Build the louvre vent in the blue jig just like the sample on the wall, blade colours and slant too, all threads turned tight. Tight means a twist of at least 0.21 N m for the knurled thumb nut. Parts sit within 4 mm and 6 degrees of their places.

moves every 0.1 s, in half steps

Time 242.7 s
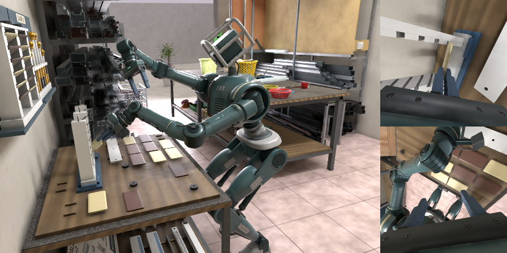C518 R440555574533591476424541551074e454538646 L393601536423557473554582519004e499590515

L470520490e493486507
L468524489
L466528489
L470522490
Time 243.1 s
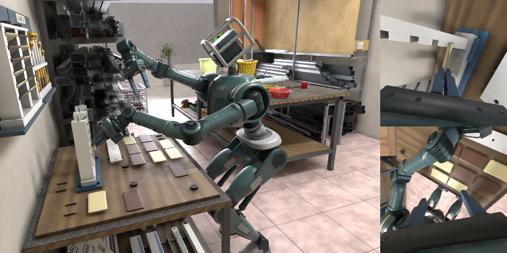C518 R440555574533591476424541551074e454537646 L386606533423557473554582519004e496589518

L479516493e492490511
hold
L498502498
hold
hold
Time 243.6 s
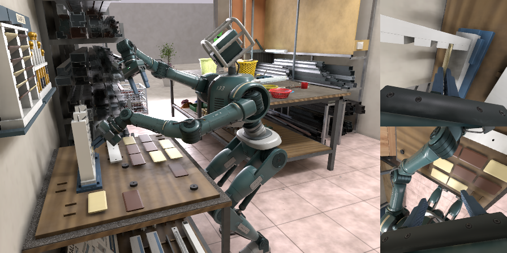C518 R440555574533591476424541551074e454538646 L384608533422557473554582519004e495587519

R494518501501492504500 L500500500500500500510
R488538504501482508500 L500500500500500500509
R477572505502468514500 L500500500
R466596505503456522500 L504496501
